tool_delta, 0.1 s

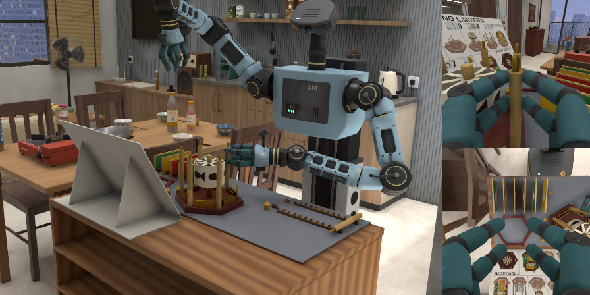R -158 171 1760, 12 98 13, 73 0 -69, 24, tips 19 -20 131, 19 20 131, -19 20 131, -19 -20 131. L 32 437 1569, -99 1 15, 15 0 99, 10, tips 19 12 131, 19 -14 131, -19 -14 131, -19 13 131. Base. Camera 590, 0 25 97, 100 -2 0

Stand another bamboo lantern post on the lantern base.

R500500500i500500500m500500500r500501500 L499500500500500500490t500497498i500506498m500504498r500495499 B500500500
